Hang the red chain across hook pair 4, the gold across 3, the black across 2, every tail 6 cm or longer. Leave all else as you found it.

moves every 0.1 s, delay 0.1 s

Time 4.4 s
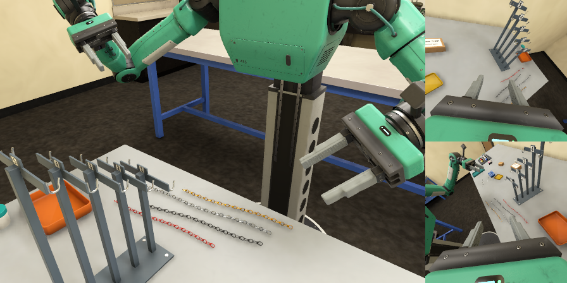C529 R443549436558556441420524444051e417577539 L535571346417555494476472593047e651585392

R503544473497502504500 L464521523494509499500
R502545473496502505500e517523491 L464521523494510499500e473516498
R502545473496502505500e518522490 L465522523493510500500
R502546474497502505500e518520491 L465525522493509500500
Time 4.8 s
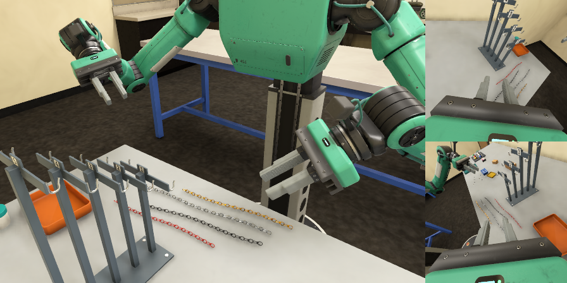C529 R444569424553557437418516445030e424586536 L520580355417556502489481598029e641591391

R501546475497502505500 L466527521493509500500
R500547475497502505500 L468529520494510500500
R499547476496502505500 L470531518494510499500
R498548478496502504500 L474535515494509499500
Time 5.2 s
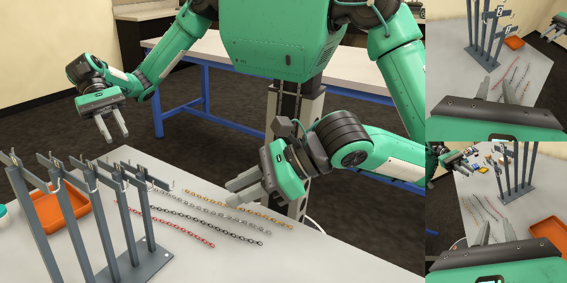C529 R444589412548557434416508446030e431594533 L505593364418556508504491600029e631597392

R497547480497502504500 L478538512494509500500
R496544483498501504500e516514491 L485538508495507500500
R495540487498501503500 L491535504496505500500
R495531491 L496528501
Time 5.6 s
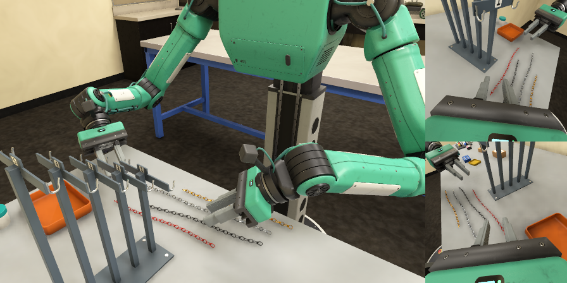C529 R442609404544557431415501447030e438600530 L496609368419557513515499599029e624601395

R496521494 L499520500
R498511498 L500510500
R500503500 L501503501
hold
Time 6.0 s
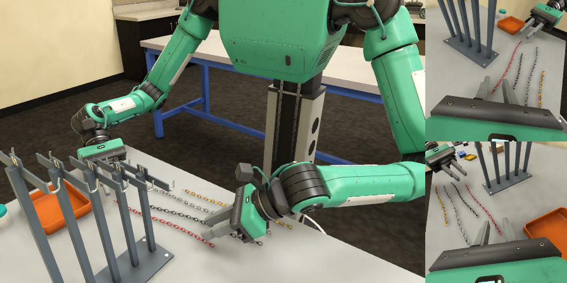C529 R440617402543556430415500448030e441603528 L496617368419557514517500599029e624603397

hold
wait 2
R500498501
L501498501
hold
